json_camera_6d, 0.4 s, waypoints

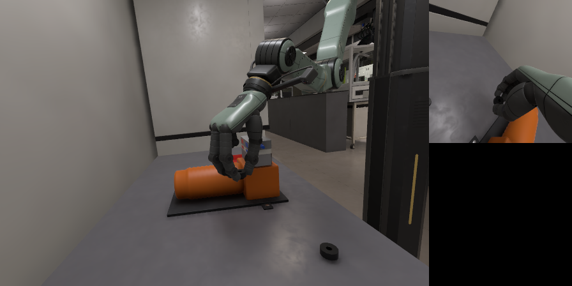R 55 56 406, 10 98 19, -90 17 -41, 17, tips 20 39 148, 31 75 149, 8 75 150, -14 51 68. Camera 260, -10 -98 -19
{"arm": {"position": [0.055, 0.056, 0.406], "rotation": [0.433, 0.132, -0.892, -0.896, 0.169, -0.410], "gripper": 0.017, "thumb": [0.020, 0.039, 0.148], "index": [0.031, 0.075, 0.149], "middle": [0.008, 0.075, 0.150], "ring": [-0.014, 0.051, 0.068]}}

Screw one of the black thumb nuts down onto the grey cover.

{"arm": {"position": [0.071, 0.009, 0.428], "rotation": [0.800, 0.034, -0.600, -0.592, 0.213, -0.777], "gripper": 0.003, "thumb": [0.022, 0.061, 0.140], "index": [0.029, 0.065, 0.146], "middle": [0.007, 0.063, 0.145], "ring": [-0.014, 0.051, 0.068]}}
